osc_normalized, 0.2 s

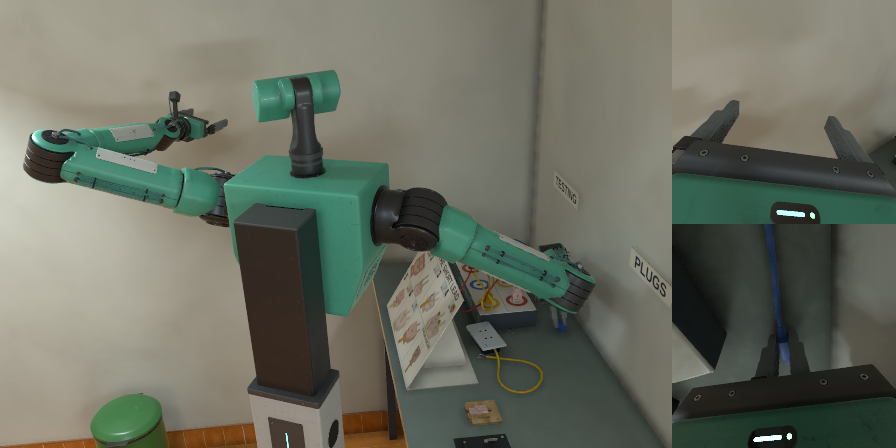R 549 -527 22, -10 -18 -98, 39 -91 13, 13. L 422 499 636, 100 -3 -7, -5 -97 -22, 110. Base. Camera -1217 -631 1165, 83 37 -42, 38 -92 -7

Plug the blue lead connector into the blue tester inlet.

[-0.221, -0.084, 0.011, 0.064, 0.028, 0.091, 1.00, -0.003, -0.001, 0.001, 0.000, 0.000, 0.000, -1.00, 0.000, 0.000, 0.000]
